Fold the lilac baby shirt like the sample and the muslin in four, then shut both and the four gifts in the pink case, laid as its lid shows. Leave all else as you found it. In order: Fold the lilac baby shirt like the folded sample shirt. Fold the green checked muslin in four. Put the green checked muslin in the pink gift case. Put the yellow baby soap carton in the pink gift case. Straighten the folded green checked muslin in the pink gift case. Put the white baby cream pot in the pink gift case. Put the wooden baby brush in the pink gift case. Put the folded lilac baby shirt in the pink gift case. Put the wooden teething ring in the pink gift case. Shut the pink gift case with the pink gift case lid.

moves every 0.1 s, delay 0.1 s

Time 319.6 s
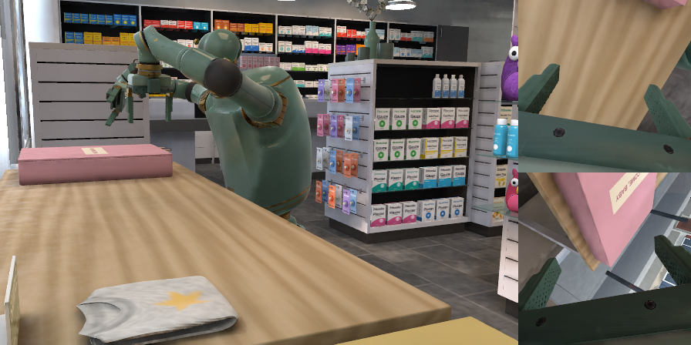C509 R360519747484558420525424440110e432497825 L423519623495599511587498550100e478489573

done
